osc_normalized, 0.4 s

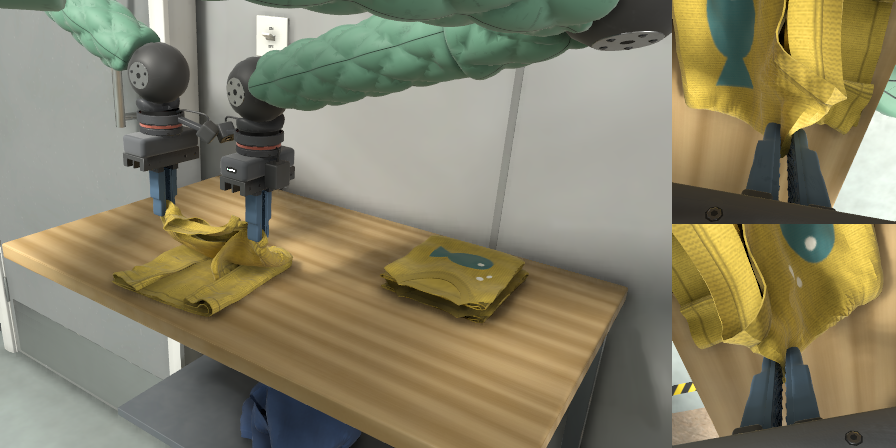R 643 -91 922, -1 0 -100, 100 1 -1, 5. L 617 83 924, -2 0 -100, -100 0 2, 8. Base. Camera -14 -658 1283, 78 51 -37, 56 -82 5

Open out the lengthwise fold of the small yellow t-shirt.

[0.161, 0.011, 0.184, 0.000, 0.000, 0.000, 0.89, 0.201, 0.009, 0.204, -0.003, -0.028, -0.001, 0.86, 0.000, 0.000, 0.000]
